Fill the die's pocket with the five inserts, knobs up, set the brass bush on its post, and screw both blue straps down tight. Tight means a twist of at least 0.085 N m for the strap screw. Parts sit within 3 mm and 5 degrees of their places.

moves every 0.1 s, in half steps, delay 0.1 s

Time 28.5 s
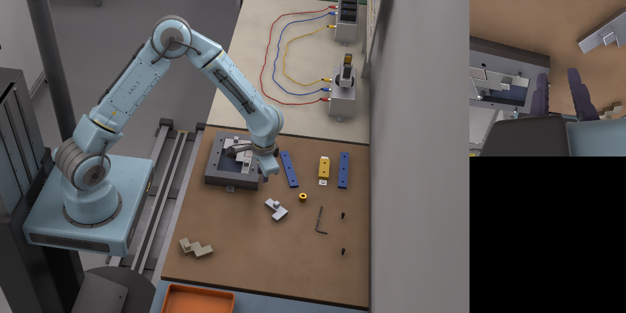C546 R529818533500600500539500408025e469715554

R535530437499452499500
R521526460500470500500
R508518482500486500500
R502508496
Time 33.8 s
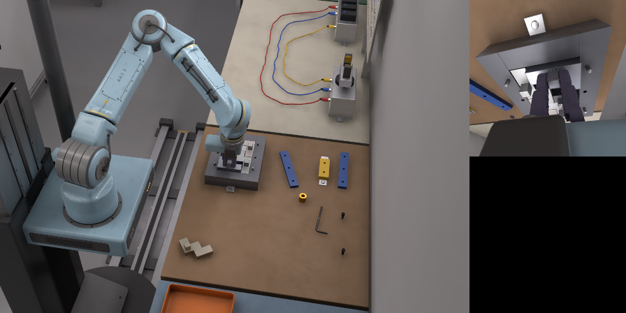C546 R507822548500600500401500517015e448735593

R499510499
R499508499
hold
hold
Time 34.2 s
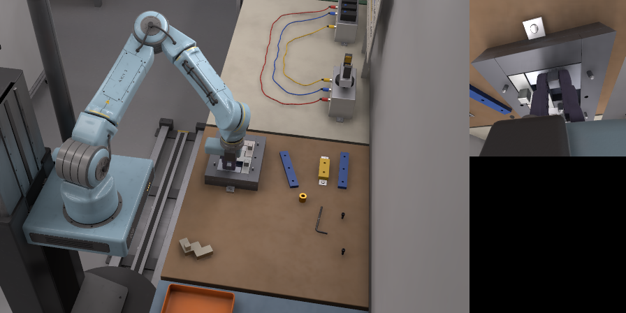C546 R507824547500600500401500517015e449737594

hold
R500500500500500500514
R500500500500500500507
hold
hold
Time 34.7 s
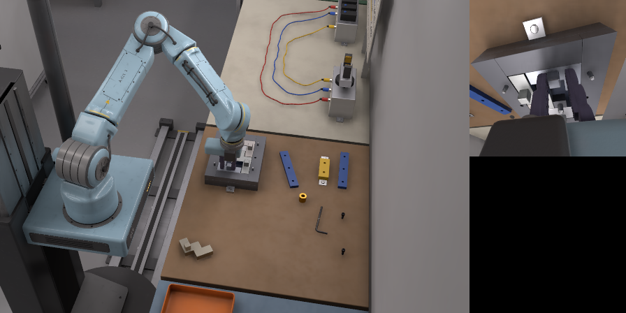C546 R507824547500600500401500517022e449737594

R503498500
R504494499
R504488499
R501482499
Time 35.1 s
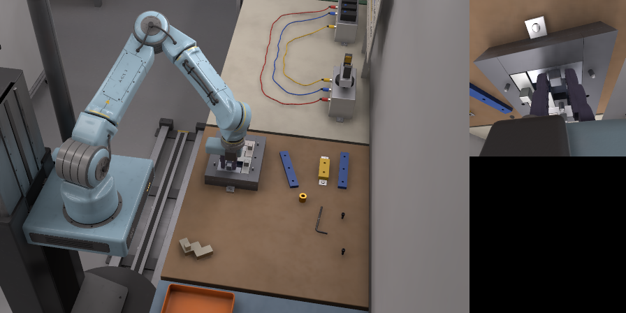C546 R507823547500600500401500517022e449736593

R497476497500498500500
R495472488500496500500
R486478467500492500503
R474490435500484500500e515470468
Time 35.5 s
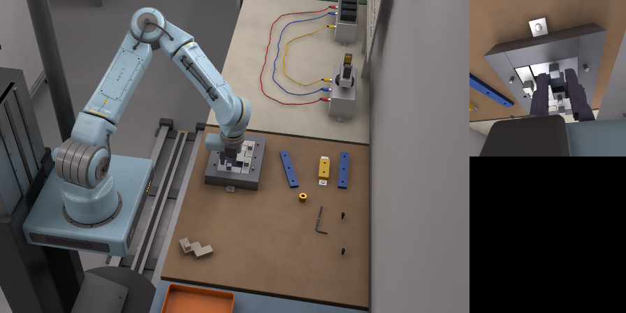C546 R506818544500600500401500514023e448731590

R464498409500478500500e528464453
R458500393500474500500e538456437
R455500390500472500500e542452424
R455500390500472500500e544454417
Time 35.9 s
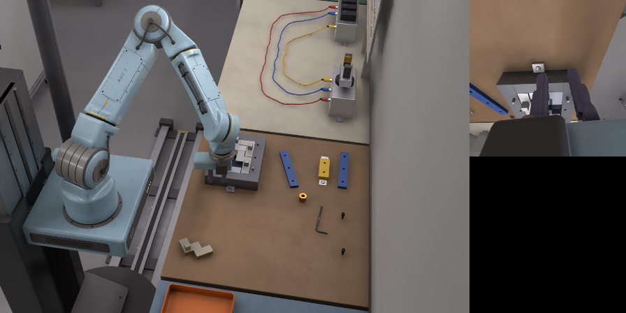C546 R497817522500600500400500495025e456721577

R454500386500470500500e546458408
R455502387499472501500
R455506387497472500500
R456514391499472499500
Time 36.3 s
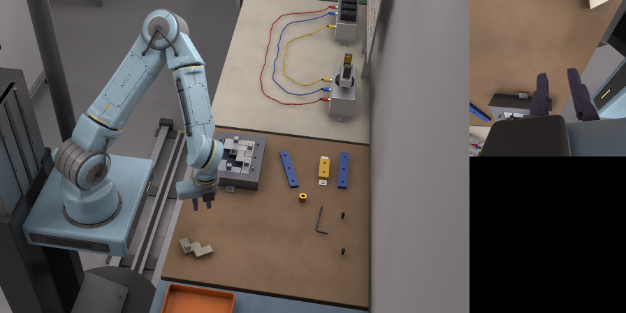C546 R488818501500600500403500476025e463715562

R462522403500476500500
R470530422499482501500
R480530451499488501500e539514444
R490518477e524514476
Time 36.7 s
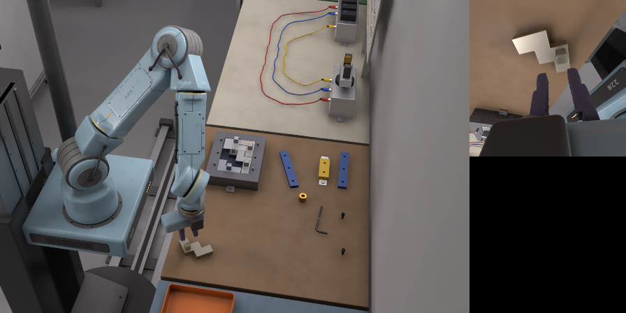C546 R481823482500600500408500460025e472711539

R497508494
R501504499
hold
R500500500
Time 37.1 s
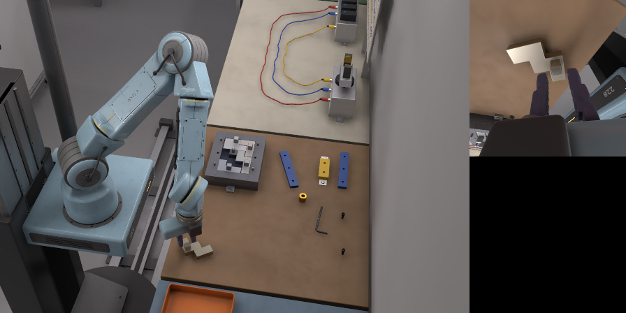C546 R480825480500600500409500459025e476713535

hold
R500502500
R500506497500498500500
R500514497
R500522497
R499522499500500500496
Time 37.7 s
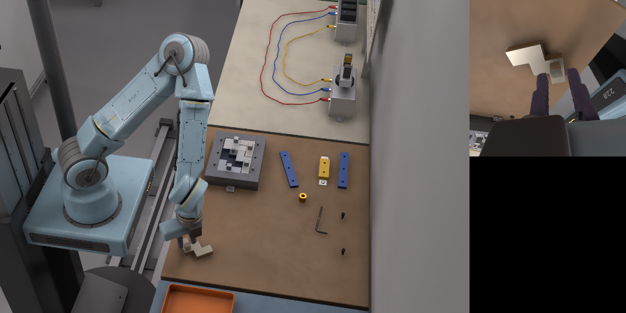C546 R480826480500600500409500458025e477714534

R496516498
R496508498500500500476
hold
hold
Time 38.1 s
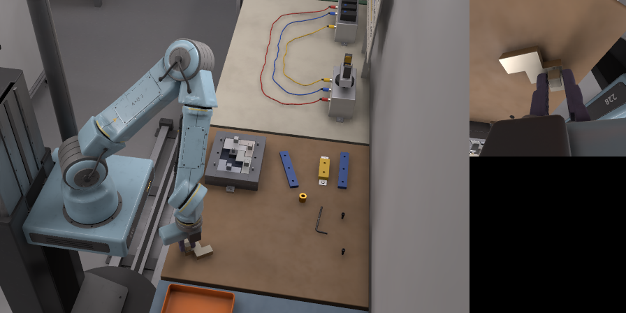C546 R479830479500600500409500458015e480716532

hold
R500498503
R502492511500502500500
R508476530500508500500
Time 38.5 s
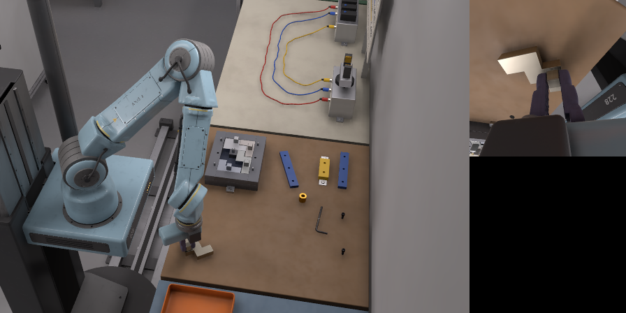C546 R479830480500600500409500458015e480716533

R515454556500512500500
R520438576500516500500
R525436588500518500500e407456576
R527440594500518500500e398452551
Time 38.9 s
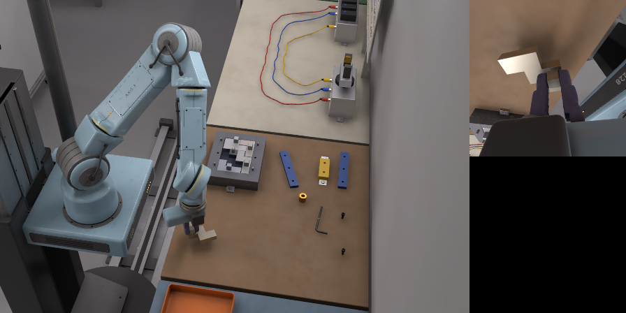C546 R483820493499600500405499468015e464709550

R530452599501522499500e408462542
R529470608501524499500e430492560
R533486612500524500500e449518581
R535494617500524500500
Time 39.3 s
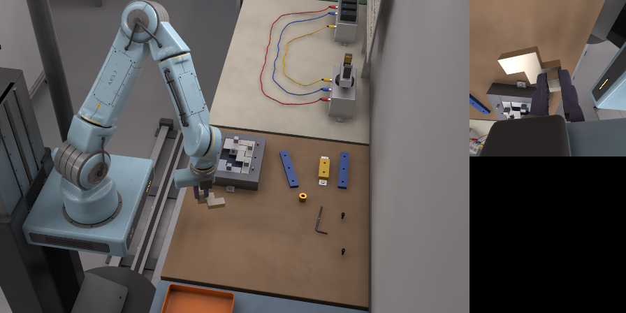C546 R489811512500600500402500482015e450705559

R533498615501524499500
R533500618501526499500
R533500615500526500500
R533500612500524500500
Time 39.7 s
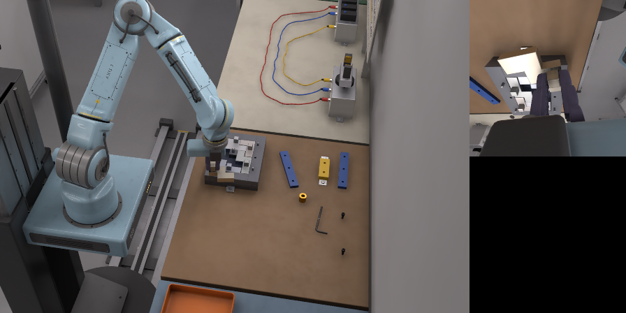C546 R496811538500600500400500500015e441713577

R529508595501520499500e480550558
R521516572501514499500e490546546
R515524540500508500500e503534527
R506530516500504500500
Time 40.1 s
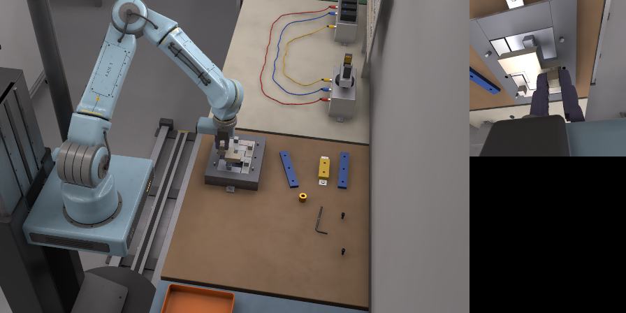C546 R502813560500600500401500516015e437725591

R503526503
R501516499
hold
hold
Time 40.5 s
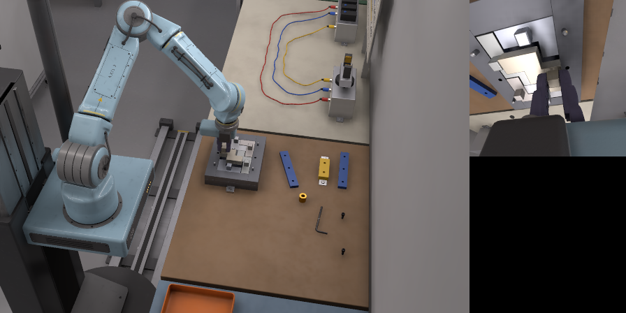C546 R503818561500600500401500517015e438727592

hold
R499500499
R499504499
R500508500
R501508499
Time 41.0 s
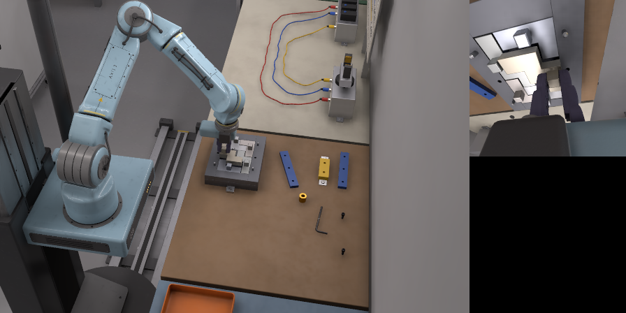C546 R503819560500600500401500517015e439728592

R500508500
R500508500
R500508500
R500508500
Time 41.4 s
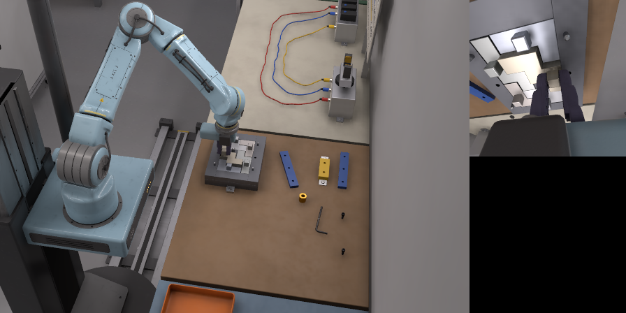C546 R503822560500600500401500517015e440729593

R499508501
R500508500
R500506500
hold
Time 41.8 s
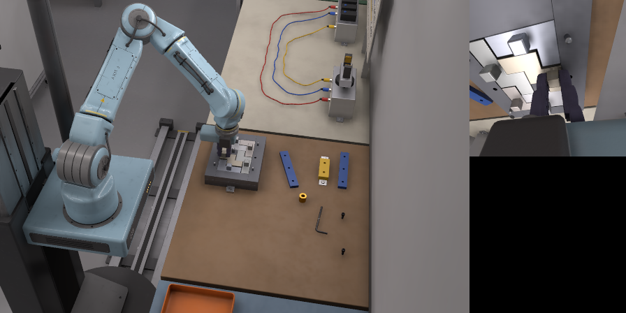C546 R503824560500600500401500517015e441730593

hold
hold
R500500500500500500515
R500500500500500500507
hold
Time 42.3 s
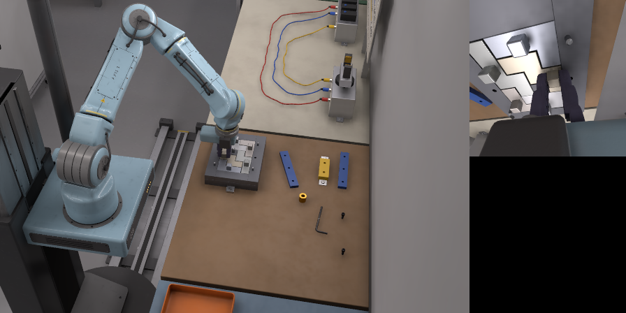C546 R503824561500600500401500517016e441730593

hold
R501498499
R504494499
R504490499
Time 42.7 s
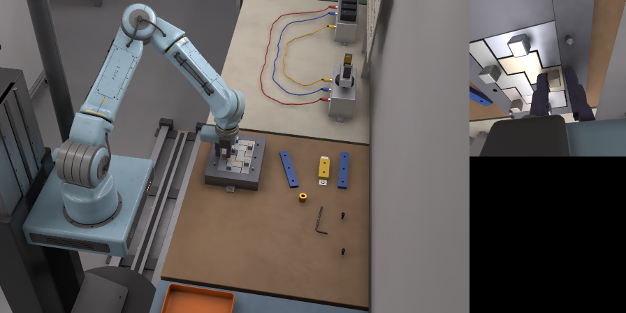C546 R503823560500600500401500517022e441730593

R504486499
R507480496500496500500
R523468487501484499500
R547462474500470500509
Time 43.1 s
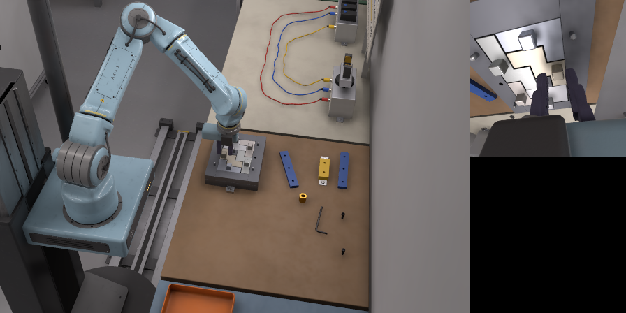C546 R506819559500600500401500512022e442727590

R576474459500452500500
R595490450500440500500e588494443
R605498444500434500500e595504439
R607502442499432499500e594510432
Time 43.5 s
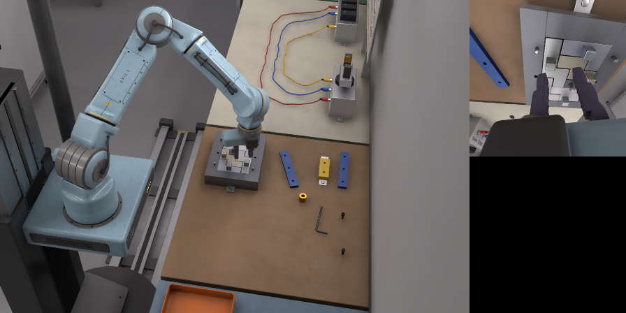C546 R522815551500600500403500477031e454724581

R609510442499430499500e593520427
R607520442500432500500e592532429
R605534444501432499500e593544427
R599544446501436499500
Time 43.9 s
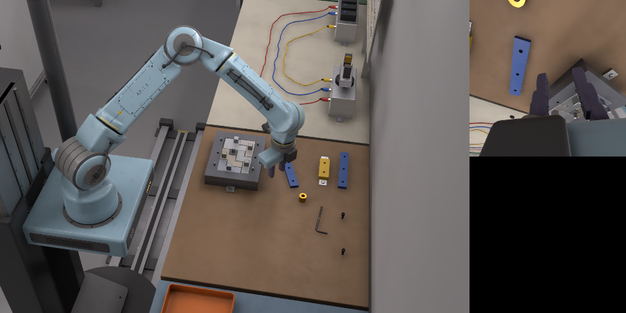C546 R545818538500600500428500431031e474729566

R579544459499450499500
R555538472499464499500
R529524487500482497500
R510512496501494499500
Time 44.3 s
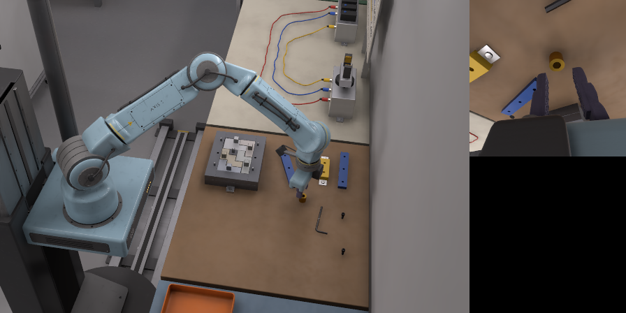C546 R560827529500600500455500411031e490739553

R500506503
hold
hold
hold
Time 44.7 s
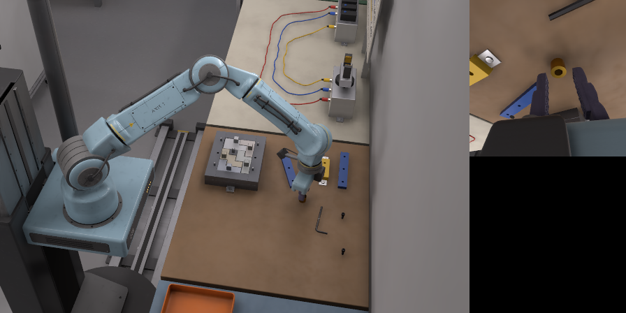C546 R561828529500600500456500410031e491740552

R499504501
R496510501
R496518501
R499522499499500501495
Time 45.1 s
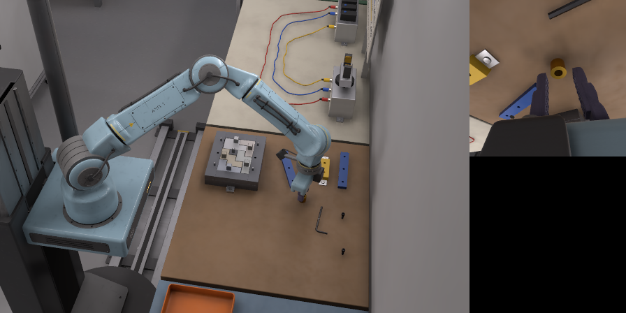C546 R560830530500600500456500410031e491741552

R499518496
R497512494500500500472
hold
hold
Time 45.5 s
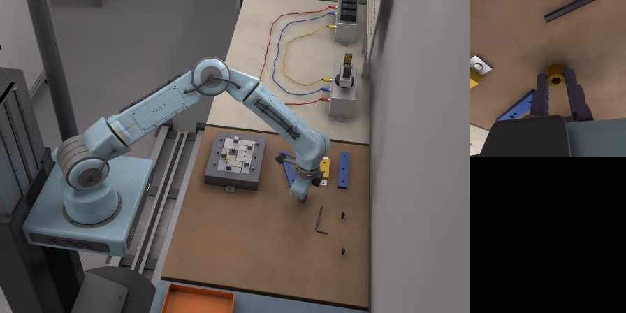C546 R560833529500600500456500410021e492742552

hold
hold
R494496505
R484486512500498500500
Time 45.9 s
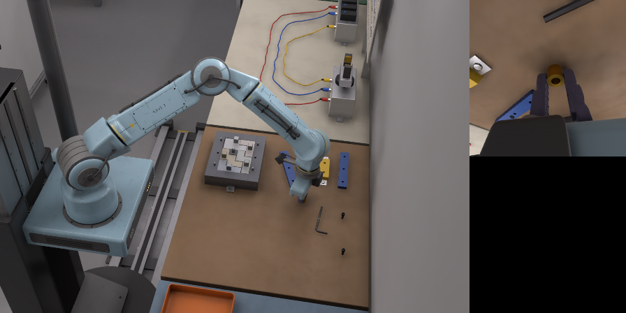C546 R560833529500600500456500410020e492742552

R463462528499494499500
R441440545500490500500
R423426561500488500500e423422540
R414426566500486500500e410422540
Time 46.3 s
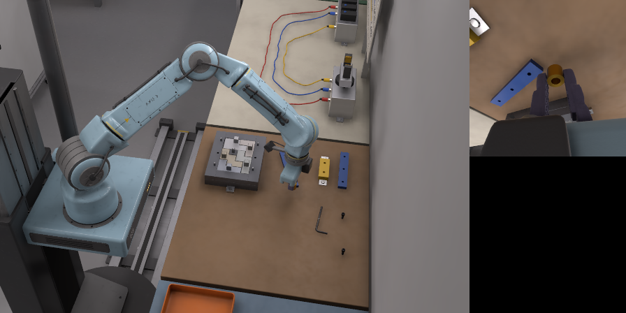C546 R550823536501600500461500408020e484733556

R410444567499486501500
R410464567499486501500
R411482569500486500500
R413496567501486501500
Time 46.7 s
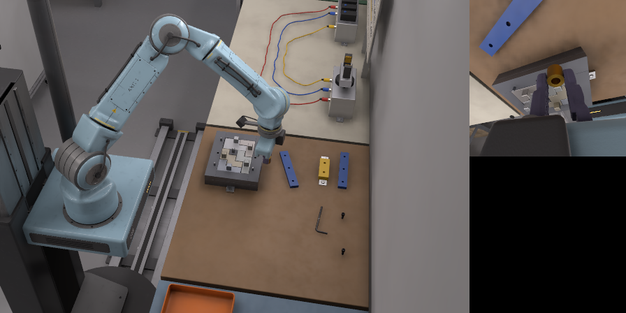C546 R531813551501600500470500404020e465718564

R414508566500486503500e435474529
R419516562499486501500e440484529
R433520552500488500500e455490522
R453520534500492500500
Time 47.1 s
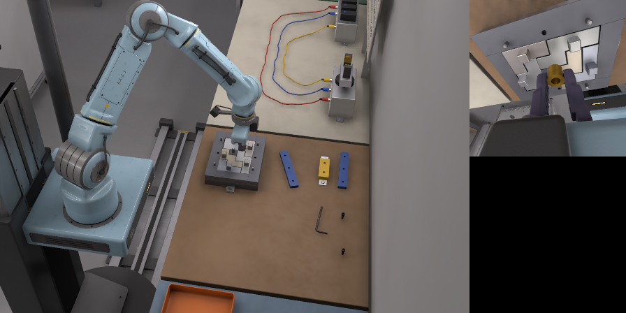C546 R511815566501600500481500402020e449711570

R478514517
R493508507
hold
hold
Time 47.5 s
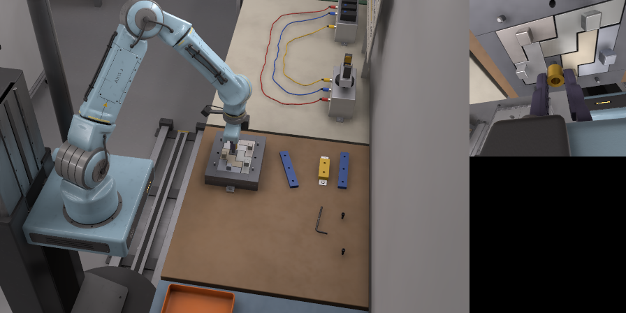C546 R508817568501600500483500402020e447712572

hold
R499502501
R499504501501500501500
R499506501
R500508500
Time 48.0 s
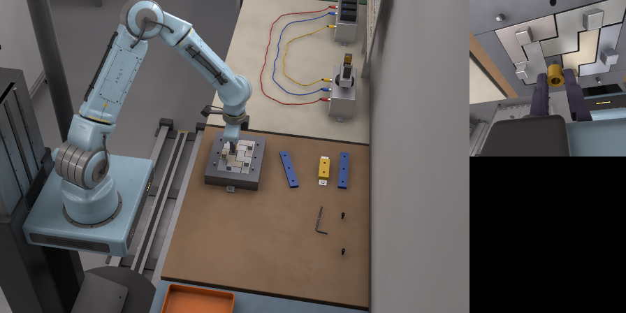C546 R508818568500600500483500402020e447712572

R500510500
R500510500
R500510500
R500510500
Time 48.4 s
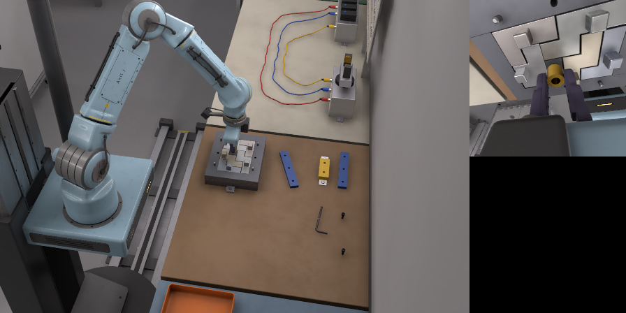C546 R508820568500600500483500401020e449713572

R500510500
R500510500
R500508500
hold
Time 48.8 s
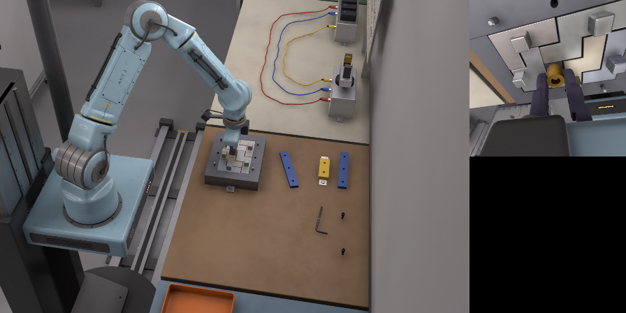C546 R508822568500600500483500402020e450714573

hold
R500502500500500500515
R500502500500500500506
hold
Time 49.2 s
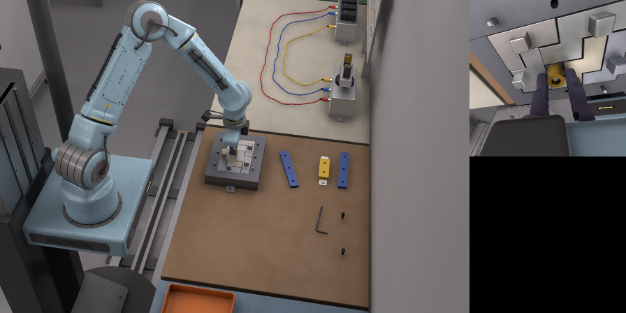C546 R508823568500600500483500402026e450714573

hold
R500498500
R500494503
R501490504
R501486504
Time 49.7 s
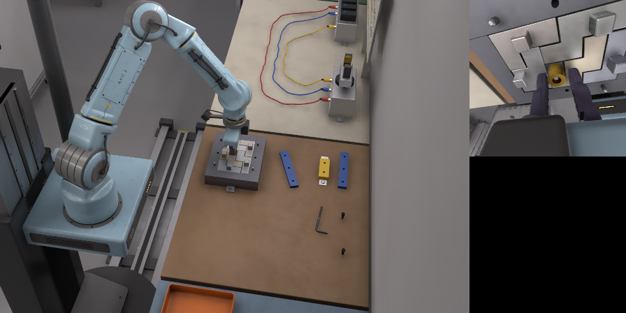C546 R508822569500600500483500402026e449714573

R504482502500502500500
R517478498500510503500
R536476492501520504513
R559486488502534509500
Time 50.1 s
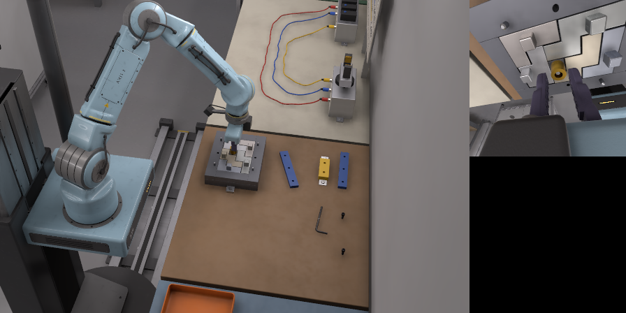C546 R511818569499600500478500403026e449713572

R577496487505544512500
R587502486506550513500e575554500
R589500485509552513500e578556492
R591498485512554516500e582556478
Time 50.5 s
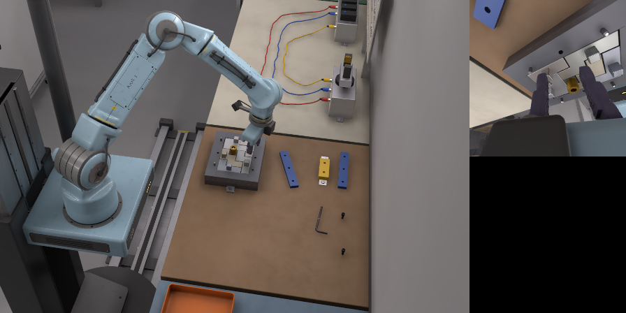C546 R530816565490599507442500418039e465724572

R590500487515552516500e581556468
R588500488518552514500
R590500489519552512500
R593498490523552511500
